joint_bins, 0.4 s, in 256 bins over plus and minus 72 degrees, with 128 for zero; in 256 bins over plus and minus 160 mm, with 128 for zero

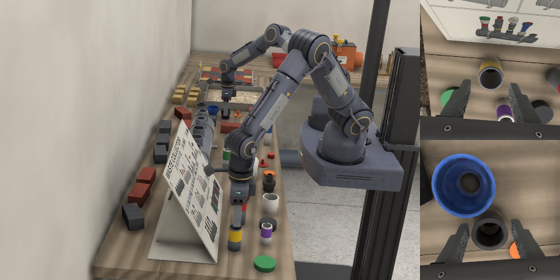R joints 43 57 -2 56 -16 54 -36, 472 -599 38, 0 -1 -100, 0 -100 1, 57. L joints 25 34 -21 94 -5 40 -37, 396 492 106, 0 0 -100, 0 -100 0, 51. Torso joints 563. Base. Camera 415 1753 859, 5 -92 -38, -100 -7 5

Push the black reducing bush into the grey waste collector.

128 128 128 127 128 129 128 10 128 128 128 128 128 128 128 118 128 128 128 128
